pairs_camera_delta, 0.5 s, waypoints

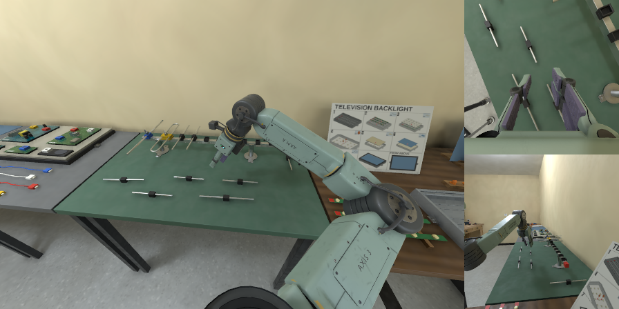R -55 21 580, -40 56 73, 50 -53 68, 38. Base. Camera 506, 0 -79 -61

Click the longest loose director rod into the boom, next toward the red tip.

position x=+45 y=+75 z=-31 rotation rx=-0.6 ry=-19.0 rz=-14.3 | base forward=+0 left=+0 turn_left=+0.0
